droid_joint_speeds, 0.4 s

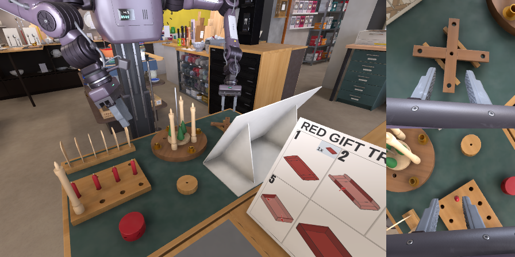R joints 97 57 -117 107 -49 2 -104, 488 -190 227, 17 30 -94, 89 -46 1, 36. L joints 68 82 -122 104 -11 1 -122, 383 334 83, 36 -36 -86, -71 -71 0, 46. Torso joints 886. Base. Camera 1029 -287 483, -73 46 -50, 54 84 -3

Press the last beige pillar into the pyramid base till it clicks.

[0.06, 0.31, -0.07, -0.35, -0.03, 0.25, -0.34, 0.67, -0.02, -0.03, -0.01, -0.03, 0.03, 0.00, 0.01, 0.58, 0.010, 0.000, 0.000, 0.000]
